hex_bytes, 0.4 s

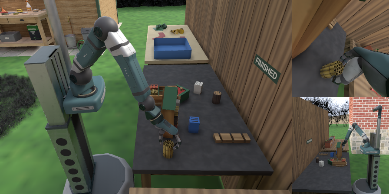R 88 704 644, -6 98 -18, 95 0 -30, 49, tips 15 15 124, 21 79 126, 4 78 125. Base. Camera 1599, -2 55 83, 100 3 0

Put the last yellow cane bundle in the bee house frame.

800800800800800800A9580C8497F58017E37F4800810801800800800
